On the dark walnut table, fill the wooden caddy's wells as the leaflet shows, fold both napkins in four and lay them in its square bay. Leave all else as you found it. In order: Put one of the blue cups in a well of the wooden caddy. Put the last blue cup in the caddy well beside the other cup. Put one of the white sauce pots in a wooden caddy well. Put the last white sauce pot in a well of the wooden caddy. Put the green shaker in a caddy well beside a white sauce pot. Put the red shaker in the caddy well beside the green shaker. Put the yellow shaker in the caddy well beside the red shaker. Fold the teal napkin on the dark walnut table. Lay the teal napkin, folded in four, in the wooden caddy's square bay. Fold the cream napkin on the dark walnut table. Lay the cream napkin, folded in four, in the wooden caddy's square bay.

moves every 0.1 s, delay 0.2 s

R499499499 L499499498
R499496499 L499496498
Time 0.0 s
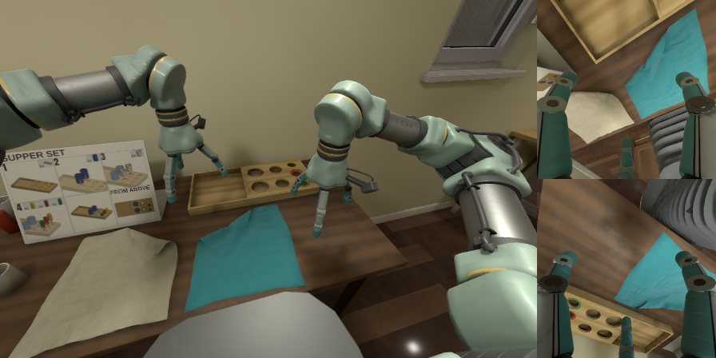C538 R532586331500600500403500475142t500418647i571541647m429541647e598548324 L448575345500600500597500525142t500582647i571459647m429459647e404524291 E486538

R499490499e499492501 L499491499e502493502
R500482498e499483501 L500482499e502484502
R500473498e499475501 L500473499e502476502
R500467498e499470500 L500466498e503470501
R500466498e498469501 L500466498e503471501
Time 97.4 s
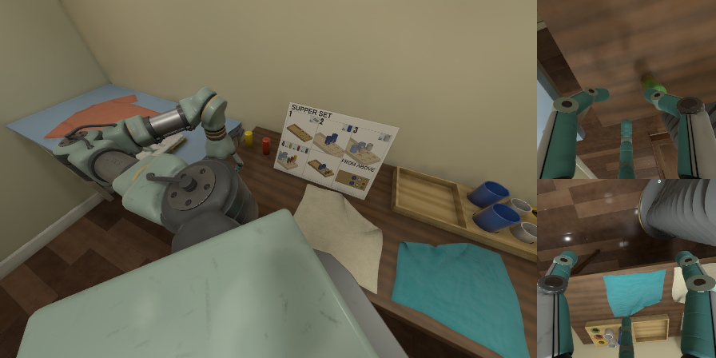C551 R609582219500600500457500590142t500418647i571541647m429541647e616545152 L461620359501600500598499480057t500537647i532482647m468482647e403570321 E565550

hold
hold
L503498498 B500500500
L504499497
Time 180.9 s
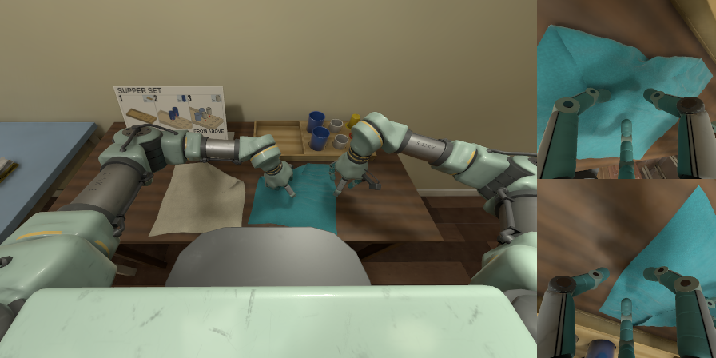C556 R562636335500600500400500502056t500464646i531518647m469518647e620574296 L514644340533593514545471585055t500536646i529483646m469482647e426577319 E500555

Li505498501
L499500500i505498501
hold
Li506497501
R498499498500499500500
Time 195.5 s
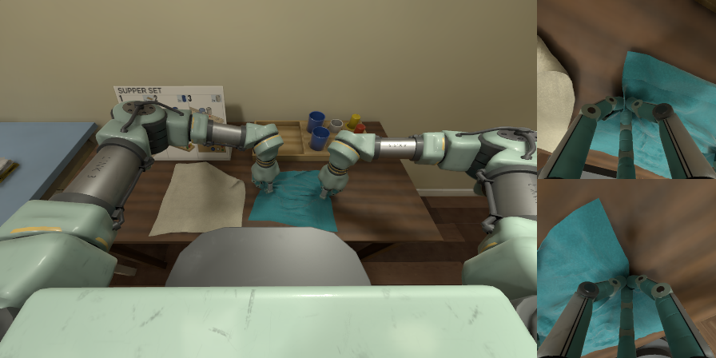C556 R552647334503600500540499408002t500491647i507504647m492505646e611566307 L495647340497600501559501580002t500507647i507495647m491494646e432565323 E500555

hold
L499501498
hold
R499498498 L499498498
R499495498 L499495498
R499487498 L500487498
R498478499 L501478498
R497476499 L501476498
R498479499 L500479499
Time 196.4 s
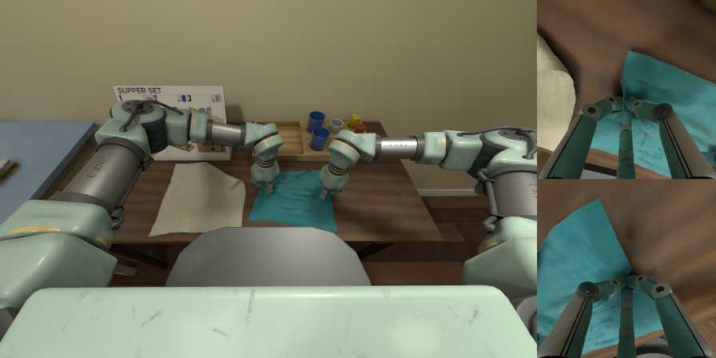C556 R552645333503600500540499408002t500491647i507504647m492505646e612564306 L495645339497600500559501580002t500507647i507495647m492494646e432563323 E500555

R498486499 L500487499
hold
hold
L499498499
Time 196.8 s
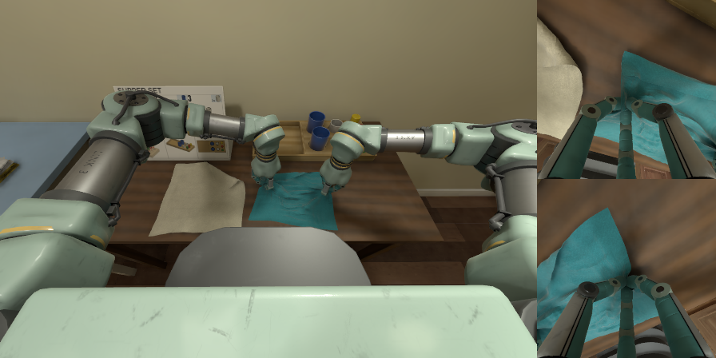C556 R551639333503600500540499408002t500491647i507504647m492505646e612561307 L496639339497600500559501580002t500507647i507495647m492494646e432560323 E500555

hold
hold
R499492499 L499492500
R500484501 L499484501
R500469504500499500500 L498468502500499500500
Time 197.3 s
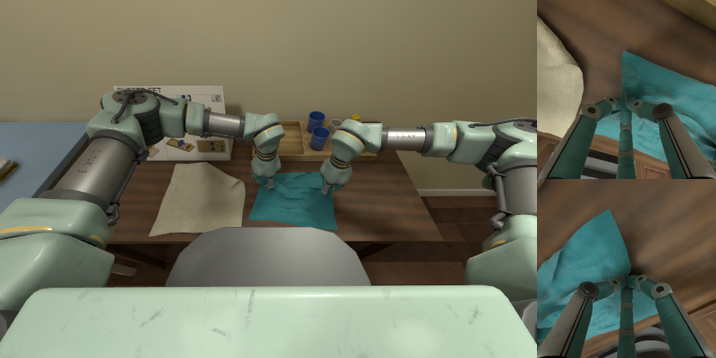C556 R551639333503600500540499408002t500491647i507504647m492505646e612561306 L496639339497600500559502580002t500507647i507495647m492494646e432559323 E500555

R501455506 L497455503
R501444508500498500500 L497444504500498500500
R501440509501498500500 L497441505501498500500
R501443512503497499500 L497444508503497500500
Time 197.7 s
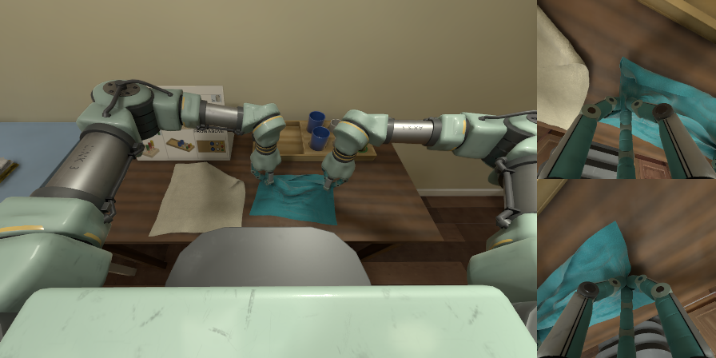C556 R552629335503600500541499409002t500491647i507504647m492505646e613554306 L495628340497600500559501581002t500507647i507495647m492494646e430551323 E500555

R500450516506497499500 L496450511505497500500
R500460521509497499500 L497460515509497500500
R499470526513497499500 L497470520513497500500
R499480531517497499500 L497481524518497499500
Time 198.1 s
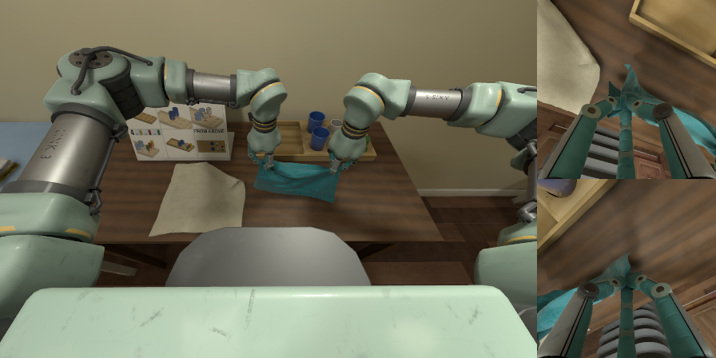C556 R552611340503600505544503410002t500491647i507504647m492505646e613543306 L495611344497600504556498583002t500507647i507495647m492494646e429539322 E500555

R498488535521496499500 L497488527521496499500
R498493537523496499500 L497493529522496499500
R497495538523496499500 L498495530523496499500
R498499537522497499500 L498500530522497499500
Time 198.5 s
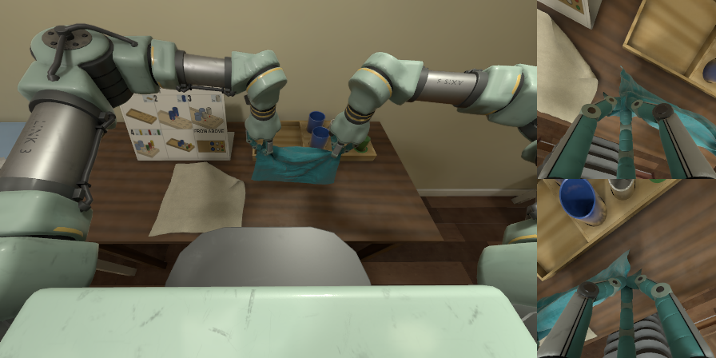C556 R552605351503597524547519414002t500491647i507504647m492505646e613542306 L494605352497597523553482583002t500507647i507495647m491494646e428535322 E500555

R498505535521497499500 L499505529521497499500
R498516531518498500500 L499516526517498499500
R498526523514498500500 L499525520514499499500
R499531508509499500500 L499531506509500500500
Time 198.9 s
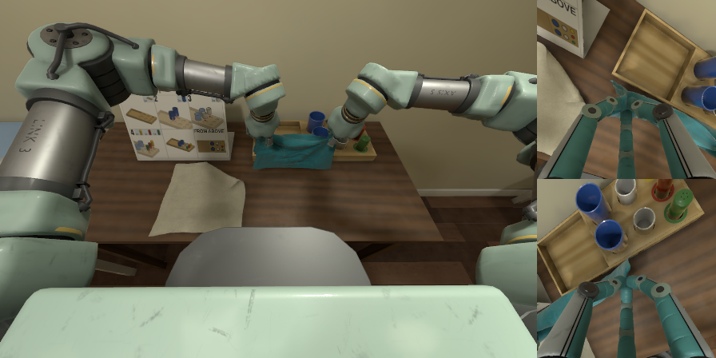C556 R551605364503588547550539423002t500491647i507504647m492505646e613546306 L493605363496589546549462578002t500507647i507495647m491494646e429536322 E500555

R499532491 L499532491506500500500
R499528473 L499529473502500500500
R499524460500500500500e508512493 L499524460500500500500
R500518452498500500500 L499518452497500500500
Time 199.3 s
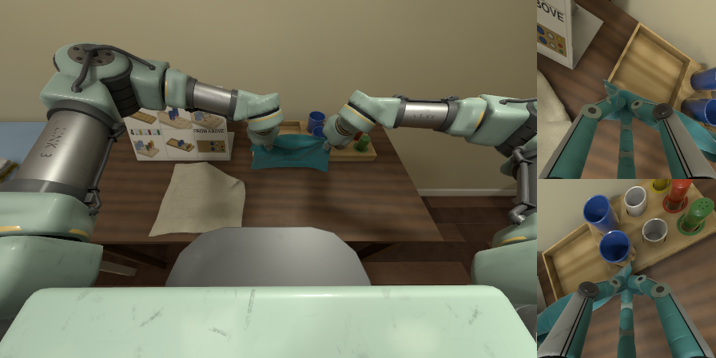C556 R551616365502583555551547428002t500491647i507504647m492505646e613553306 L493616364495583555549454574002t500507647i507495647m491495646e430543323 E500555

R499514449496500500500 L499515449495500500500
R500513448494500500500 L499514448494500500500
R499515449493500500500 L499515449494500500500
R499517451493500500500e502504497 L499517451493500500500
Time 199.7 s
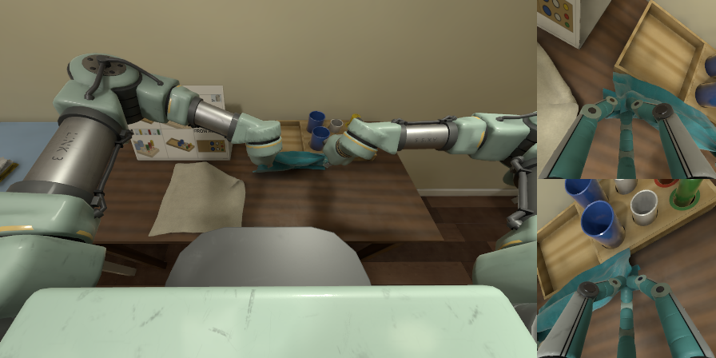C556 R551621352502585553551545427002t500491647i507504647m492505646e616555303 L493621351496585552549456575002t500507647i507495647m491495646e431546324 E500555

R499520453493500500500e500496501 L499520453493500500500
R500522457492500500500e494491505 L499523457492500500500
R499525461491500500500e490489509 L499525460491500500500
R499526465491500499500e489492511 L499527465491500500500
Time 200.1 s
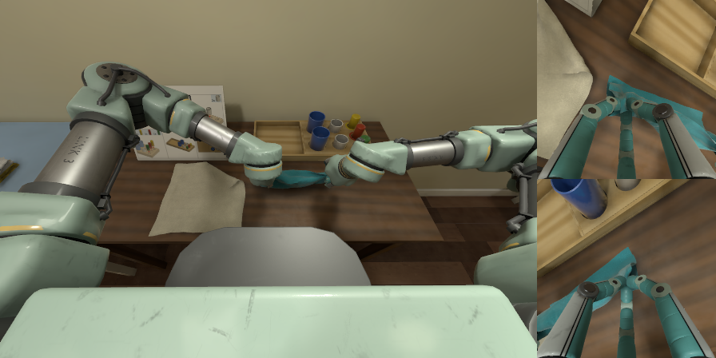C556 R552628336502588547551539424002t500491647i507504647m492505646e617555303 L494628335496589546549462578002t500507647i507495647m491495646e433551324 E500555

R499527469491500499500e488497511 L499527469491500500500
R500527474492500500500e489500509 L499528474492500500500
R500525478493500500500e489501509 L499525478493500500500
R500520483494500500500e491502507 L499520484495500500500
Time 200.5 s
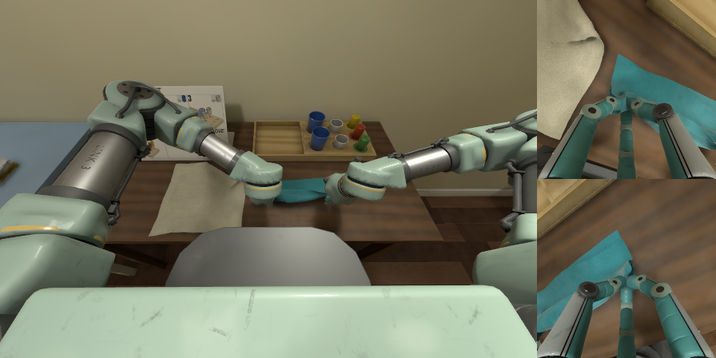C556 R552639324502593537552530420002t500491647i507504647m492505646e613554306 L494638322496593536549471582002t500507647i507495647m491495646e435559324 E500555

R499514488e493502506 L499514489496500500500
R499507493 L499508494
R499502497499500500500
R499500498 L499500498
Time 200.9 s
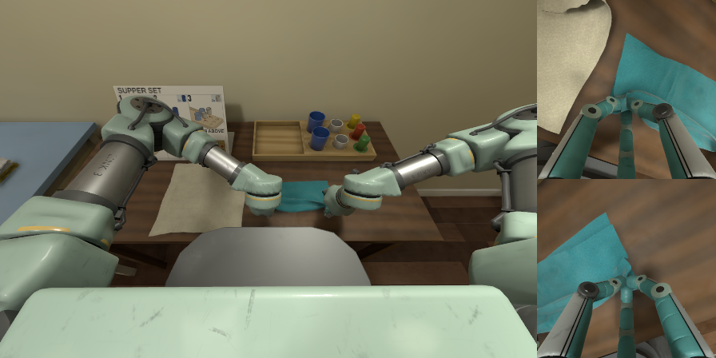C556 R552644319502595532551526418002t500491647i507504647m492505646e611554308 L494644318496595531549475583002t500507647i507495647m491495646e435564323 E500555

Rm519489487
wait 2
Rt500513492i481489487m516490489 Lt500487492i483511487m516509489
Rt500503497i493496494m505497495 Lt500498496i495504494m505503495
Rt500490499i508505498m492504499 Lt500511500i508496499m493496500
Rt500486500i513508499m488507500 Lt500516501i513493500m489494501
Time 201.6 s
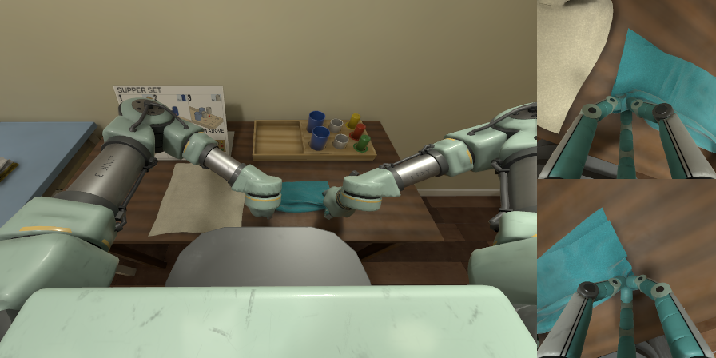C556 R552644319502595531551526418002t500491647i507504647m492505646e611554308 L494644318496595530549475584002t500507646i507495647m491495646e435564323 E500555

Rt500486501i515509501m487508502 Lt500516502i515492502m488493502
Rt500493501i509505502m492505502 Lt500508500i509495501m493496501
Ri503502501m497502501 Lt500502499i503498500
Lt500499500
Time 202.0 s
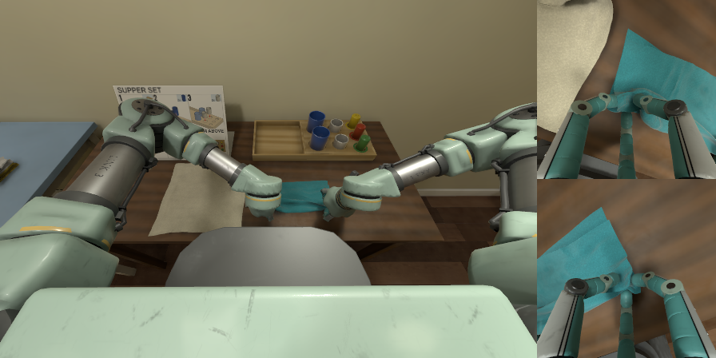C556 R552644319502595531551526418029t500477646i519511646m481511646e611554308 L494644318496595530549475584030t500524647i519489646m481489647e435564323 E500555

Rt500501500
Lt500498500i497502499m504502499
Lt500495498i493504497m508505497
Lt500495498i493504498m508505497
Lt500497499i496502499m504502499
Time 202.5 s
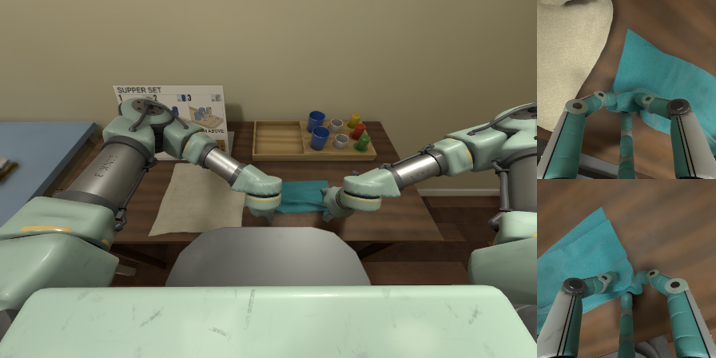C556 R552644319502595531551526418031t500477647i521512647m479512647e611554308 L494644318496595530549475584026t500522646i518490645m483490646e435564323 E500555

Lt500504501i505497502m494496502
Lt500505502
hold
hold
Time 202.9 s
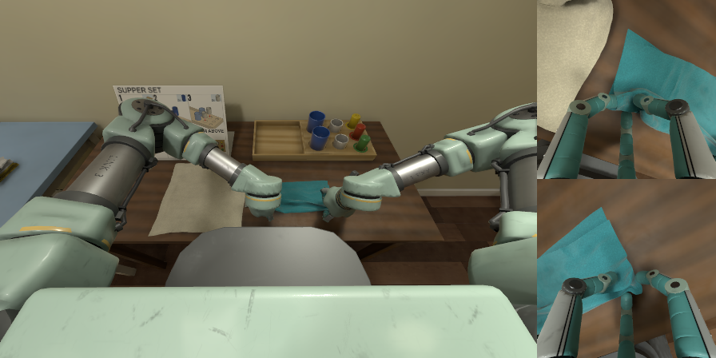C556 R552644319502595531551526418031t500477647i521512647m479512647e611554308 L494644318496595530549475584029t500523646i519489646m481489646e435564323 E500555

R500495498499500500500 L498495498499500499500
R502490497497500500500t500498500i502501500m498501500 L497490497497500499500t500502500i503498501m497499501
R504481494493501500500t500489500i509505500m491505500 L495481495494499499500t500511500i510494501m490495501
R505474492491503501500t500481500i516509500m484509500 L494474494491499499500t500519500i517490500m484491500
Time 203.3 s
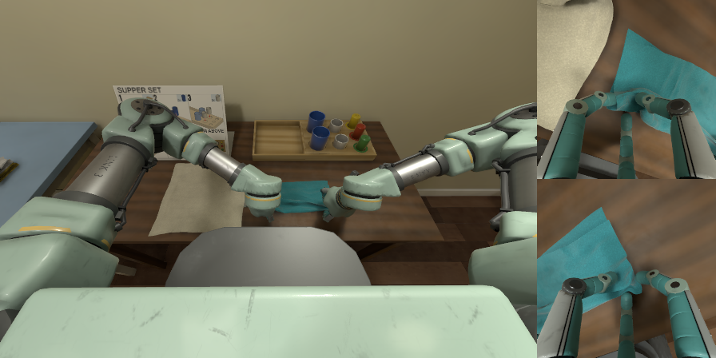C556 R552643318502595530551525418032t500476647i521512647m479512647e611553308 L494643317496596529549476584032t500524647i520488646m479488647e434564323 E500555

R501474491490507502500t500479500i518511500m482511500 L497474497490498498500t500521500i519489500m482489500
R497479492492512503500 L502479503491496498500
R491486494494517503500 L508487509493494498500
R487492496496521502500 L512493514495493499500
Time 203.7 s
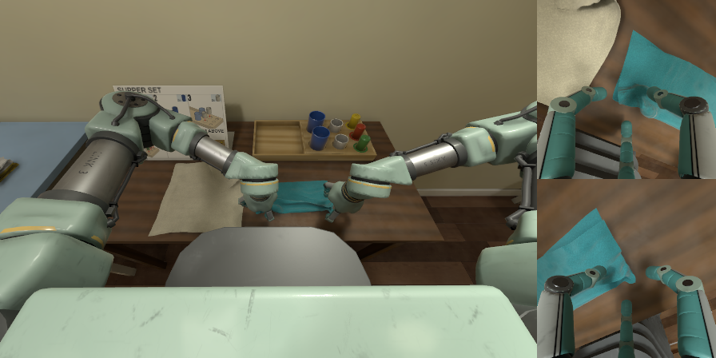C556 R553636316502598521545517413074t500454647i538522647m462523647e614547305 L493636316498598520547484587075t500546647i539477647m462478647e430560323 E500555

R485496497497523502500t500499500 L514496516497492499500
R484497498497524502500i501500500e484507513 L515497517498492499500
R484497497498524503500e486507511 L515497517498492499500
R484497497498524503500 L515497517498492499500
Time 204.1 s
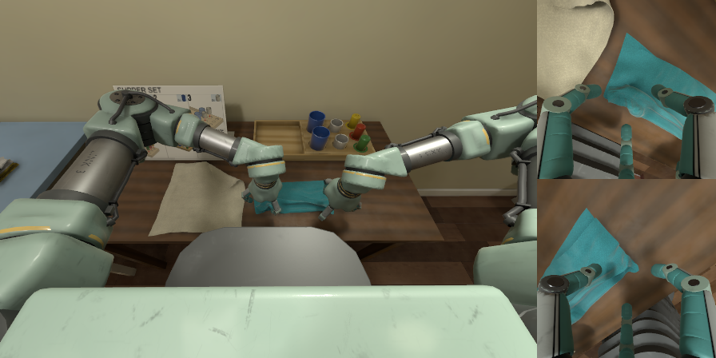C556 R549634315504599515522514403079t500452647i541524647m459524647e611549308 L497634321497599514539488591080t500548647i542476647m459476647e432560323 E500555

R484497496498524503500m499500500 L515498517497492499500
R484497497498525502500 L516498517497492498500
R483497497498525502500 L516497517497491498500
R483497497498524502500 L516497517498491499500
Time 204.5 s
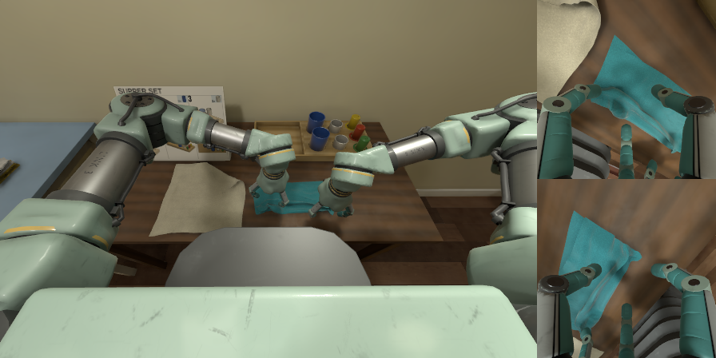C556 R544635314505599511490512401079t500452647i541524647m459524647e607552311 L503635328497599510529491595080t500548647i542476647m459476647e436561324 E500555

R482498497498524503500 L516497517498492499500
R482498497498524503500 L517497517498492499500
R482497498498524503500 L517497516498492499500
R482497498498524502500 L518497516498492498500
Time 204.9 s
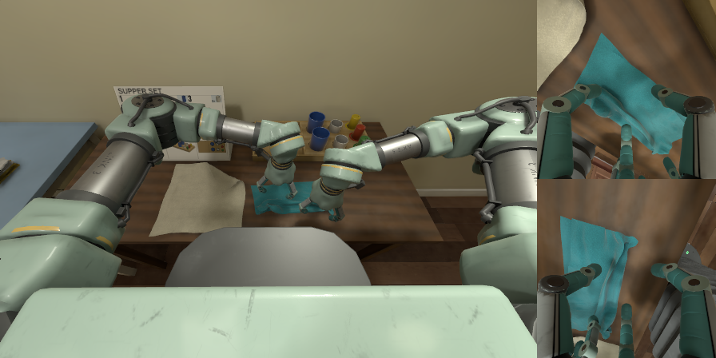C556 R539634313505600508466509406080t500452647i541524647m458524647e603556313 L508634333498600508521493598080t500548647i542476647m459476647e441562324 E500555

R481497498498524502500e487508508 L518497516498492498500
R481497498498524502500 L518498516498492498500
R481497499498524503500 L518498515498492499500
R481497499498524503500 L518497515497492499500
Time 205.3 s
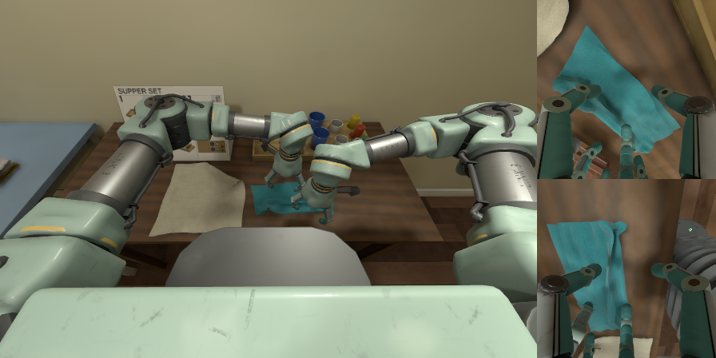C556 R533633313504600504442506419080t500452647i541524647m458524647e598559316 L514634339499600505511495599080t500548647i542476647m459476647e447563324 E500555

R481497499498524503500 L518497514497492499500
R482498500498523502500 L517497513498492499500
R485498501498519502500 L514498509498493499500
R488498501498514501500 L510498506499495499500
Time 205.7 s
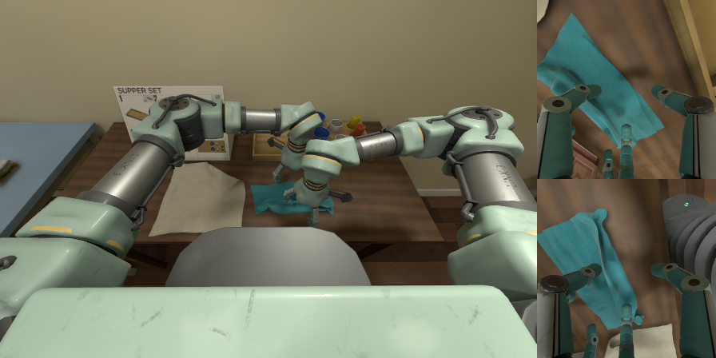C556 R527633313501600501422502438080t500452647i541524647m458524647e595563317 L520633344499600501502499600080t500548647i542476647m459476647e454563324 E500555

R492498500499508501500 L506498503
hold
hold
hold
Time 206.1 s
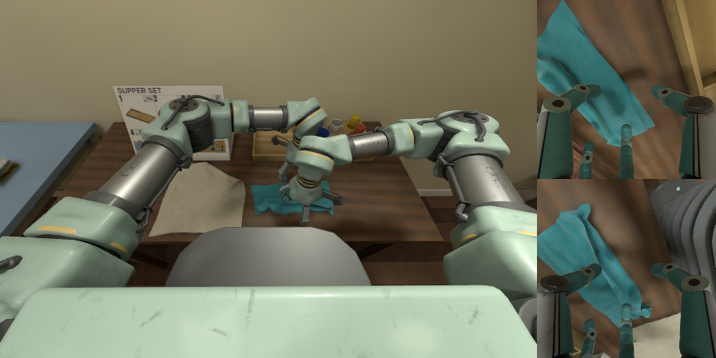C556 R524633313500600499415500448080t500452647i541524647m458524647e593565318 L523633346500600500498500600080t500548647i542476647m459476647e457563323 E500555

hold
R499502500 L498502499
R499506500 L497506498501499500500
R499514500499499500500 L496514498
R499520500499498500500 L496520497502498500500
R499524500498498500500 L496523497502498500500
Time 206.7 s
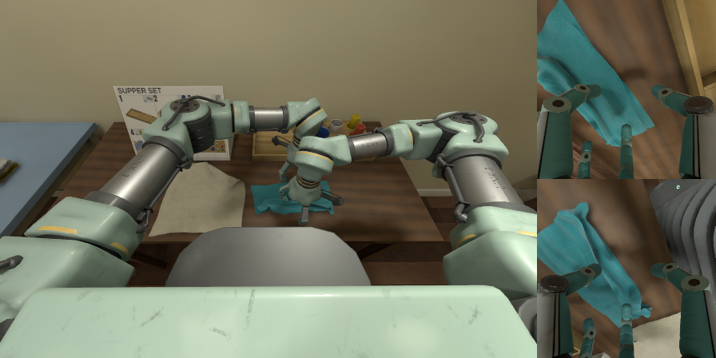C556 R524634313500600499415500448080t500452647i541524647m458524647e593567318 L523634346500600501497499600080t500548647i542476647m459476647e457565323 E500555

R499525499499498500500 L496524497502498500500
R499522499 L497521498
R499518499500499500500 L498518498
R499512499 L499512498
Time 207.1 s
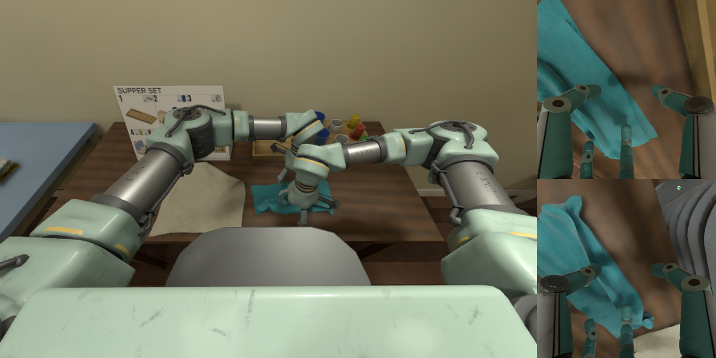C556 R524642313500600497416499446080t500452647i541524647m458524647e592572317 L522642346500600503495497600080t500548647i542476647m459476647e457570322 E500555

R499508499 L499507499
L499503499
L499501499
hold
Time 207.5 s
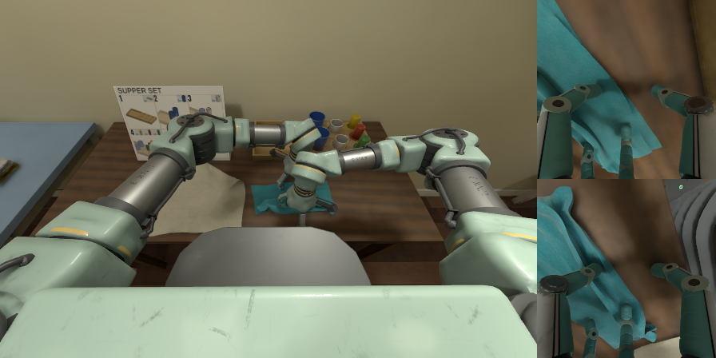C556 R524647313500600497416498446080t500452647i541524647m458524647e592574316 L522646346500600503495497600080t500548647i542476647m459476647e457572322 E500555

hold
Lm499500500
R499501499 L499501499
hold
R499502499 L499502499
Lm499500500
Rm500501500
hold
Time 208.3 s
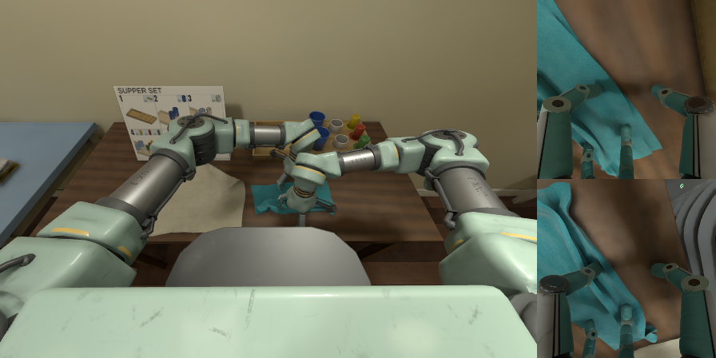C556 R524647314499600498416498446079t500452647i541524647m459524647e592575316 L522647346500600503495497600080t500548647i542476647m459476647e457573322 E500555

Rm499501500 Li499500500m498500500
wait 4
Rt500505500i496498500m504498501 Lt500495499i496503500m504502500
R500502500 L499502498t500495500
Rt500505500i496498500 Lt500495500
R500502500500500499500t500505500i495497500m504497500 L499501497500500500500t500495500i495502500m504502500
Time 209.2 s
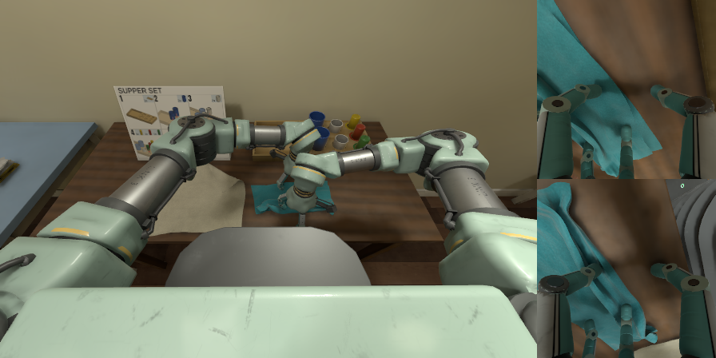C556 R524647314500600498416499446075t500455647i539522647m460523647e592575316 L522647346500600502495498600076t500544646i540477646m460477646e457573322 E500555

R500502500t500505500m504497500 Lt500495500m504502501
R500502501500500499500t500505500i495497500m504497500 L499501497t500495500i496502501m504502501
Rt500505500i495497500m504497500 L499501497499500500500t500495500i496502501m504502501
R499502501500500500500t500505500i495497500m504497500 Lt500495500i496502500m504502500
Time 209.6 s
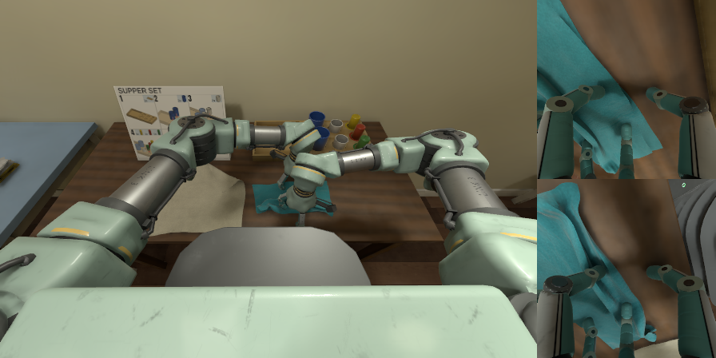C556 R524647314500600499416499445066t500460647i534520647m463522646e592575316 L522647345500600502495498600067t500538647i537479646m462479646e457573322 E500555

R499502501501500500500t500505500i495497500m504497500 L499502497t500495500i495502500m505502500
Rt500505500i495497500 Lt500495500i495502500
R499501501t500505500i495497499m504497500 L499501497499500500500t500495500m504502500
Rt500505500i495497500 Lt500495500i495501500m504502500
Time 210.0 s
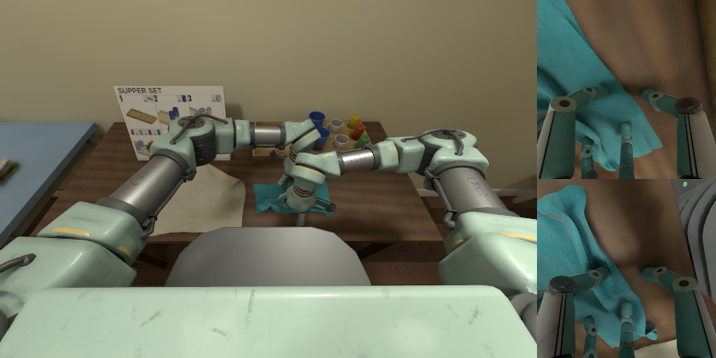C556 R523647315500600500416500445055t500465647i528516647m466520646e592575316 L522647345500600501495499600057t500532647i533482646m466481646e457573322 E500555

R499502501500500500500t500505500i495497500m504497500 L499501497t500495500i495501500m504502500
R499502501t500505500i496498500 L499501497t500495500i496502500m504502500
Rt500505500i495497500m503497500 L499501496t500495500i496502500m504502500
R500502501t500504500m503498500 Lt500495500i496502500m504502500
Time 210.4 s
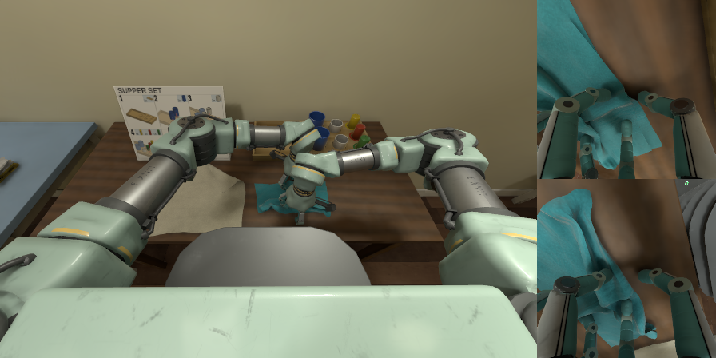C556 R523647315500600500416500445045t500470646i523513647m470518646e592574316 L522647344500600500495500600047t500526647i529484646m470483646e457573322 E500555

R500501501500500500500t500504500i496497500m503498500 L499501497t500495500i496501500m504501500
R499502501501500500500t500504501i495497500m503498501 L499501497499500500500t500495500i496501500m504501500
R499502501502500500500t500504501m503498501 L499502497498500500500t500495500i496501501m504501501
R499502501502500500500t500504500i495498500m503498500 Lt500495500i497501501m503501501
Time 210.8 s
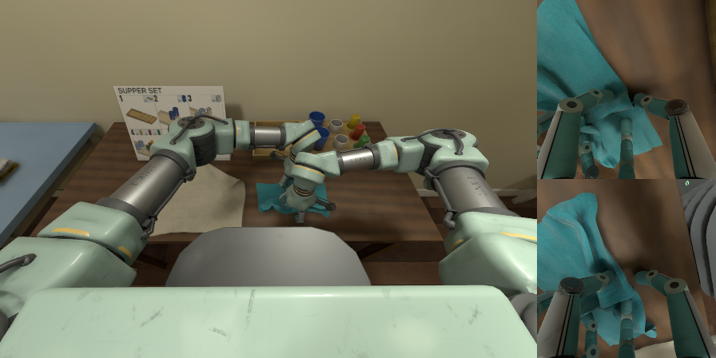C556 R523647316500600501416500445035t500476646i518510647m473516646e592574317 L522647344500600500495500600037t500519647i525486646m473485646e457573322 E500555

R499502501502500500500t500505500i495497500m504497500 L499502497498500500500t500495500i496502501m503502501
R499502501502500500500t500505500m504497500 L499502497497500500500t500495500i496502500m504502500
R499501501503500500500t500505500i496497500 L499502497t500495500i496502500m504502500
Rt500505500i496498500m504497500 L499502497497500500500t500495500i496502500m504502500
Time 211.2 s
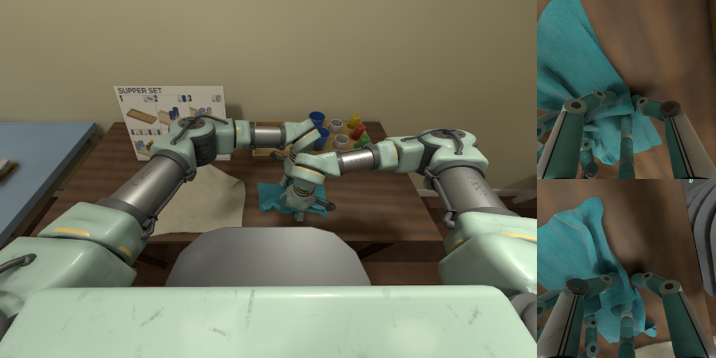C556 R523647317500600503416502445023t500482647i513507647m478513646e592574317 L522647343500600497495503600025t500512647i520489646m478488646e457573322 E500555

R500502501503500500500t500505500i496498500m504497500 L499502496t500495500i496502500m504502500
Rt500505500i496498500m504497500 L499502496497500500500t500495500i496502500m504502500
R499501501503500500500t500505500i496498500m504497500 L499502496497500500500t500496500i496502500m504502500
R499501501t500504500i496498500m504497500 L499502496497500500500t500496500i496502500m504502500
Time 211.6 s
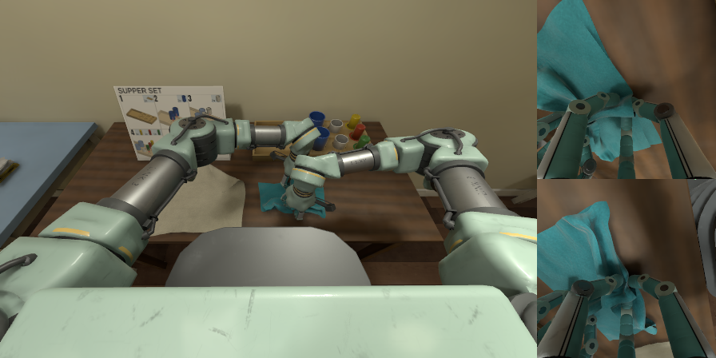C556 R523647317500600506416503445013t500487646i508505646m482511646e592574317 L522647342500600495495505600015t500507646i516491646m481489646e458573322 E500555

R499502501503500500500t500505500i496498500m504497500 L499502496497500500500t500496500i496502500m504502500
R499502501t500501500i496497500m505497500 L499502496497500500500t500496500i496502500m504502500
R499502501503500500500i499499500m505497500 Li496502500m504502500
R500502502t500500499m506497499 L499502497497500500500i496502500m504502500
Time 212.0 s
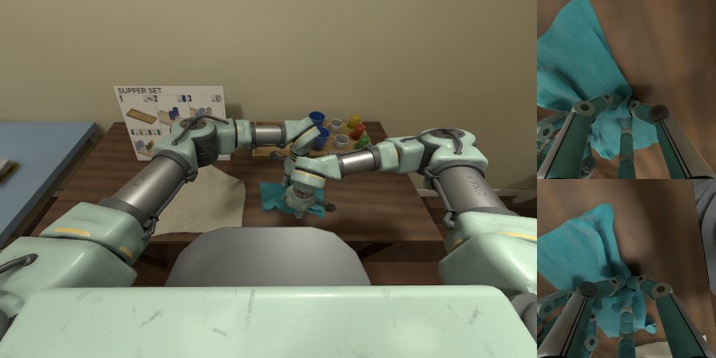C556 R523647318499600509416504445008t500490648i507504647m485509647e592574317 L522647342500600492494508600007t500502647i513493646m485492647e458574322 E500555

R500502502502501500500m506496499 Li497501500m505503500
Rm506496499 L499503497i499500499m505503499
Rm506496499 Lt500499499m506504499
Rm504498499 L498502497t500493497i491505496m509505496
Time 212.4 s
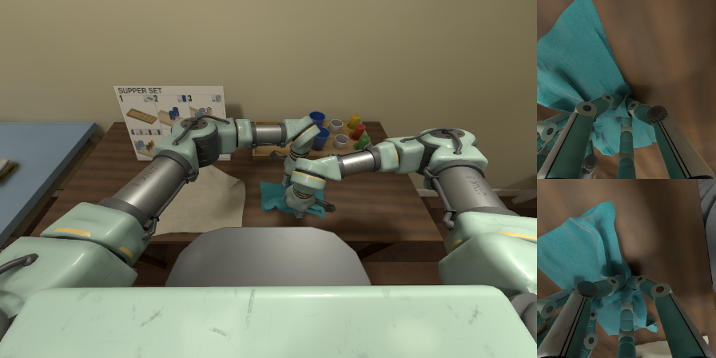C556 R523647318499599511416505446005t500488647i507504647m489506648e592574317 L523647342500599490494510599006t500503647i513493647m487493648e459573322 E500555

Rt500507497i492496495m508495495 Lt500488493i484509492m516509491
Rt500513494i484492490m515491490 Lt500483489i479512487m521512486
Rt500517491i479489486m520488486
Lt500483490m521512486
hold
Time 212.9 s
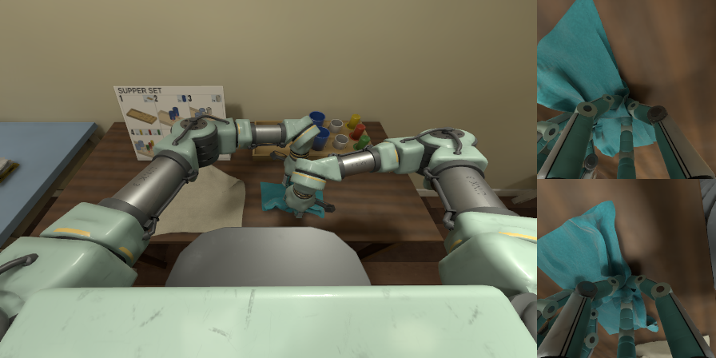C556 R523647318499599511416505446003t500490647i507503647m490505647e592574317 L523647341501599490495510599004t500502647i511493647m488493647e458574322 E500555

hold
R500498499 L498498498
R500493499 L498493498
R500485499 L499485498
R500477498 L499477499
R499477498 L499476499
R499481499 L499481499
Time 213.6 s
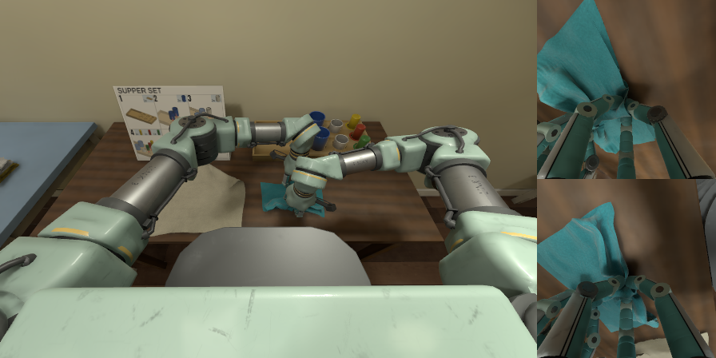C556 R523644318499599511416505446003t500490647i506503647m490505647e592572317 L522643341500599489494511599004t500502647i511493647m488493647e458571322 E500555

R499488499 L499488498
hold
L499497499
hold
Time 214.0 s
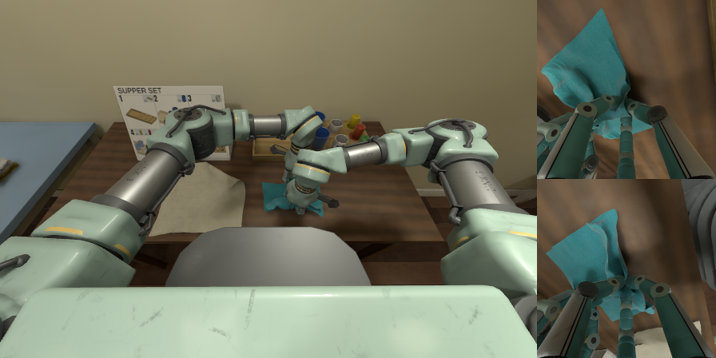C556 R523639318499599511416505446003t500490647i506503647m490505647e592569317 L522639341500599489494511599004t500502647i511493647m488493647e457568323 E500555

hold
R500493500501497500500 L498492500500498499500
R501485501501494500500 L497485501500495499500
R503471504501488500500 L494471503499489499500
R505460507501484500500 L492459505499484500500
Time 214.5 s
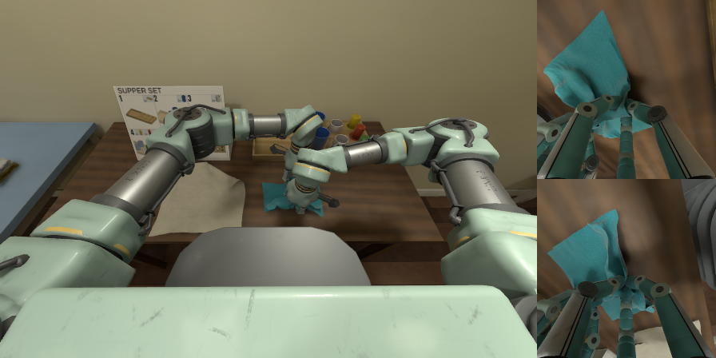C556 R523638318499599511417505445003t500490647i506503647m490505647e593568317 L522638341501599489493511599004t500502647i511493647m488493647e456567323 E500555

R506453511502480500500 L490452507499480500500
R506452515502478499500 L489451509500478500500
R504457519503477499500 L487456512501477499500
R502463523503477499500 L485462515502476499500
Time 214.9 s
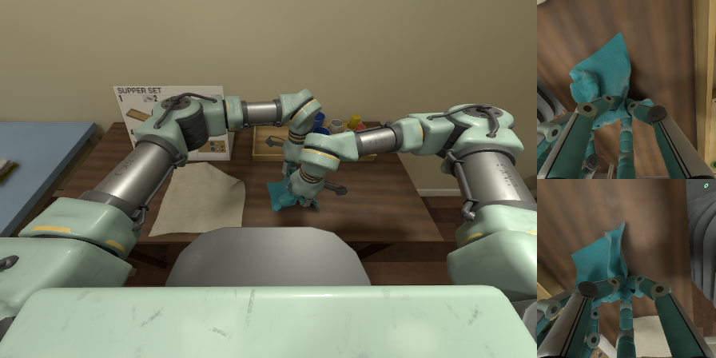C556 R525626321497599513428506431003t500490647i506503647m490505647e596556317 L520625343503599489476512596004t500502647i511493647m488493647e452560324 E500555

R500471527504477498500 L484469518503476498500
R499476530504476498500 L483475520504477498500
R498480532505476498500 L483477521505477498500
R498481533505477498500e500482499 L482479522505477499500
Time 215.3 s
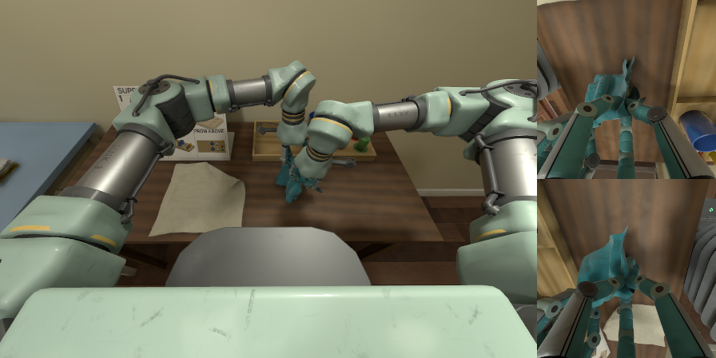C556 R526614329494599515449510415003t500490647i507503647m490505647e598547316 L516613348507599493451510587004t500502647i511493647m488492647e446554325 E500555

R497482533506477498500e497483500 L482480522505477499500
R497482534506477498500e497484500 L483481522506477498500
R496484535507478498500 L484482523507478497500
R497485536509479497500 L485484524508479496500
